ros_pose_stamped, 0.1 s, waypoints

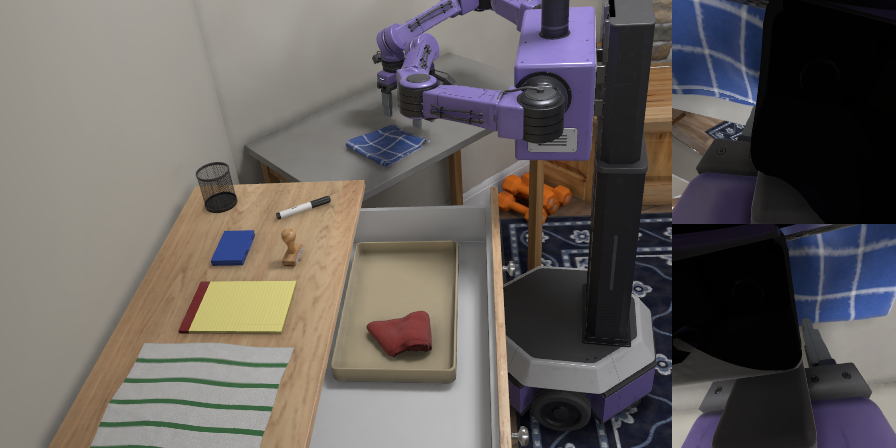R 515 -211 130, 5 6 -100, 54 84 7, 50. L 419 -150 124, 4 5 -100, -55 -83 -6, 42. Base. Camera 30 1670 1093, 30 -76 -57, -95 -27 -14
right_pose: {position: {x: 0.5148, y: -0.2107, z: 0.1298}, orientation: {x: 0.284, y: 0.958, z: 0.034, w: 0.014}}
right_gripper: {position: 0.0498}
left_pose: {position: {x: 0.4190, y: -0.1503, z: 0.1236}, orientation: {x: -0.957, y: 0.289, z: -0.012, w: 0.027}}
left_gripper: {position: 0.0420}
base: {forward: 0.0000, left: 0.0000, turn_left: 0.000}

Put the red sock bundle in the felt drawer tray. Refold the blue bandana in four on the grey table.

right_pose: {position: {x: 0.5160, y: -0.2091, z: 0.1297}, orientation: {x: 0.282, y: 0.959, z: 0.029, w: 0.011}}
left_pose: {position: {x: 0.4206, y: -0.1497, z: 0.1240}, orientation: {x: -0.956, y: 0.291, z: -0.012, w: 0.026}}
base: {forward: 0.0002, left: 0.0000, turn_left: 0.000}
